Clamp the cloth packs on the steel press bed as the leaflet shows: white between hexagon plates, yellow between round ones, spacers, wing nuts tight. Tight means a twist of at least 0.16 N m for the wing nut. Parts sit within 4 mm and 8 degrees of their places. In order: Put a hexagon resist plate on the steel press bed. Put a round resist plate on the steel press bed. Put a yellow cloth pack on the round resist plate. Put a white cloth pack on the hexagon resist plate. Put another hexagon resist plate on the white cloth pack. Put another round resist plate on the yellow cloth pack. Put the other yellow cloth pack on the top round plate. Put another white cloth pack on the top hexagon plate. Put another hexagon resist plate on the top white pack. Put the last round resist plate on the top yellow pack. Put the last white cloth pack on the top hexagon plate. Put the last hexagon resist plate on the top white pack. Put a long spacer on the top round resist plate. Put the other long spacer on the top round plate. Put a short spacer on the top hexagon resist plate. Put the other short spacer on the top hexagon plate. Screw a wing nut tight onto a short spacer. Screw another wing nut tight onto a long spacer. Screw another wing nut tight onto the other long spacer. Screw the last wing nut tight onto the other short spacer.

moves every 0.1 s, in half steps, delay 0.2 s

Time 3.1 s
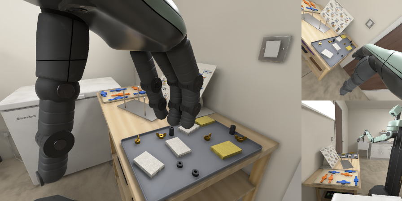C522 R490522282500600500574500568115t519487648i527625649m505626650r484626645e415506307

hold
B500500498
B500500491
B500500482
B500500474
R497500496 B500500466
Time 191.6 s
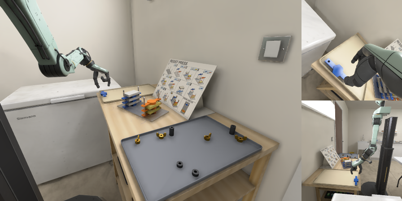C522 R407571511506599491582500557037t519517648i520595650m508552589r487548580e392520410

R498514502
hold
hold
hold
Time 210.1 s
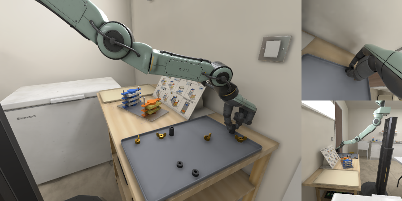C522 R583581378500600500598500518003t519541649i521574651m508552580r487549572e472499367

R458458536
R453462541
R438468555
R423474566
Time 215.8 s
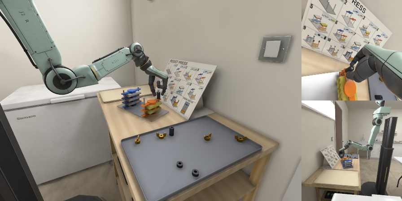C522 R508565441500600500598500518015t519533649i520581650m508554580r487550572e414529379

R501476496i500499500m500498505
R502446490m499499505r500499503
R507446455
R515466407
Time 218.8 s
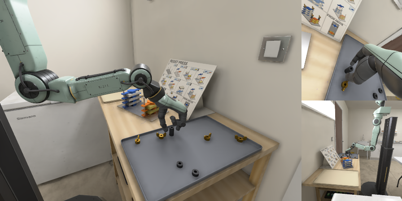C522 R519582378500600500598500518018t519530648i520583650m508552589r487548579e404531365

R500500500t500503501i500495500
Rt500504500i500494500
Rt500505500i500494500
Rt500505500i501494500
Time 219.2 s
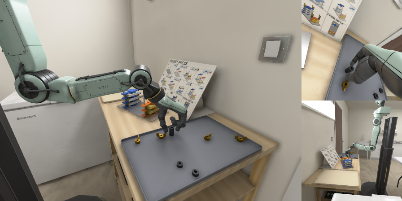C522 R519583378500600500598500518016t519531649i520580650m508552589r487548579e404531365

Rt500504500i501494500
Rt500504500i501494500
Rt500505500i501494500
Rt500501499i500497499
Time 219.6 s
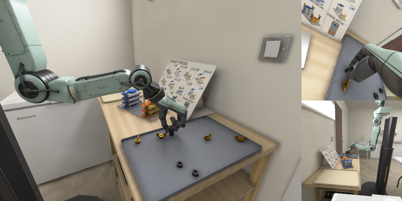C522 R519583378500600500598500518007t520536649i521573651m508552589r487548579e404531365

Rt500504499i500494498m500500499r500500499
Rt501506498i501493497m501500496r500500496
Rt501508498
Rm500500496r500500496
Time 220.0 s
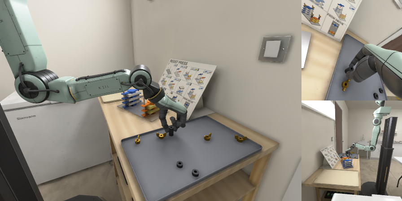C522 R519583378500600500598500518006t519536649i521571650m508553589r487549579e404531365

Rm500500496r500500497
Rm500500496r500500497
Rm500500496r500501497
R500482502
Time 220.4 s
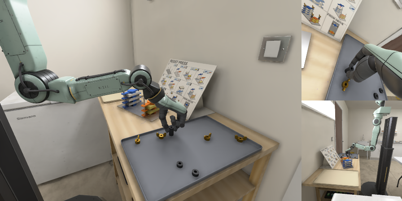C522 R519583378500600500598500518005t519537648i522571650m508553583r487549574e404531365

R497450504m500500497r500501497
R486424518
R469410543
R452412566
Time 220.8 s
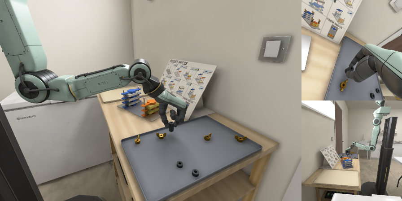C522 R519578378500600500598500518005t519537648i522571650m508553580r487550571e404531365

R440422582
R437436591
R434450595
R434464593
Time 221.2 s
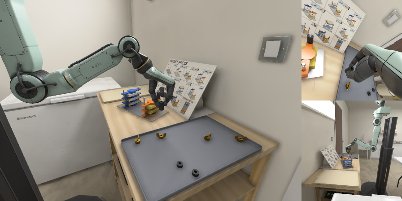C522 R507558393501600500598499518005t519538648i522571650m508553579r487550570e400531366

R437482589
R445496579
R460502557
R476502536
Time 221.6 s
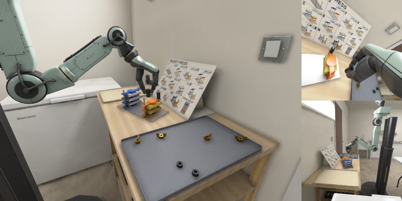C522 R493551413501600499598499518005t519538648i522571650m508553579r487550570e397531365

R489502516
R497500505
hold
hold
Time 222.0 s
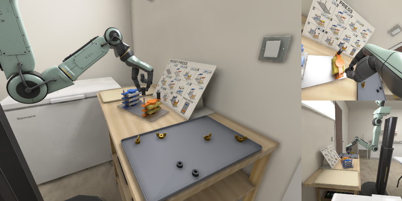C522 R488552419500600500598500518005t519538648i522571650m508553579r487550570e396531364

hold
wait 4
R500506500
R502510500
R502512500
